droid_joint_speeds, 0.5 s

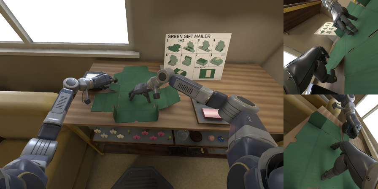R joints 30 68 -84 78 89 -57 -37, 520 -15 14, 3 4 -100, 23 97 4, 96, tips 15 -13 122, 24 105 124, 6 106 125, -10 41 66, -21 39 60. L joints 42 47 -53 64 98 -57 -94, 638 161 37, 52 -33 -79, -19 85 -49, 27, tips 16 -18 106, 16 -77 107, 6 -44 75, -9 -40 66, -21 -39 60. Torso joints 480. Base. Head -3 50. Camera 106 -3 557, 64 -3 -76, -5 -100 0

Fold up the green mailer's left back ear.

[0.00, 0.00, 0.00, 0.00, 0.00, 0.00, 0.01, 0.00, -0.004, 0.000, -0.001, 0.000, 0.000, 0.000, 0.000, 0.000, 0.000, 0.000, 0.000, 0.000, 0.000, 0.000, 0.000, -0.08, 0.10, 0.01, 0.05, 0.00, -0.02, 0.31, 0.73, 0.001, 0.003, 0.000, 0.000, 0.000, 0.000, 0.000, 0.000, 0.000, 0.000, 0.000, 0.000, 0.000, 0.000, 0.000, 0.000, 0.000, 0.000, -0.003, 0.00, 0.00]
